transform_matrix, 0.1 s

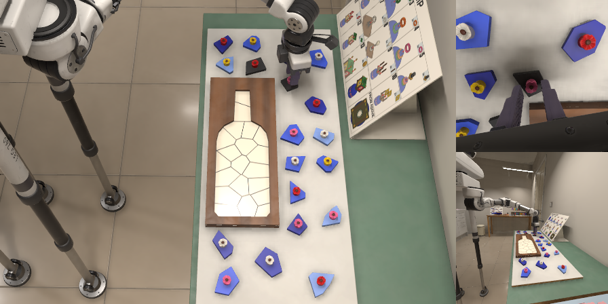R 738 214 51, 0 0 -100, 30 -95 0, 28. Base. Camera 680 -727 1246, -6 50 -86, 99 11 0
matrix: 0.954 0.299 -0.002 0.738 0.299 -0.954 0.003 0.214 -0.001 -0.003 -1.000 0.051; gripper: 0.028
base: 0.000 0.000 0.000

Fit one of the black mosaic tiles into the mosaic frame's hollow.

matrix: 0.954 0.299 -0.001 0.738 0.299 -0.954 0.002 0.214 -0.001 -0.003 -1.000 0.038
